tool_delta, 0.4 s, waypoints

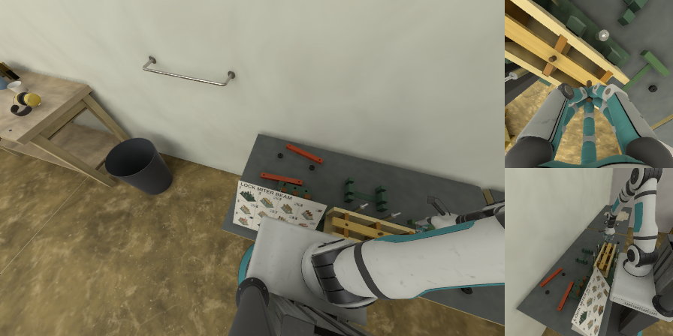R 645 684 112, -1 100 1, 81 1 -59, 5, tips 0 -10 145, 10 -4 146, 6 9 146, -6 9 146, -9 -3 146. Base. Camera 950, 0 86 51, 100 0 0

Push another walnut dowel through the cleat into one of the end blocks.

R499546537498500499530t500527479i464514465m477467463r521467464l538511462 B500500500
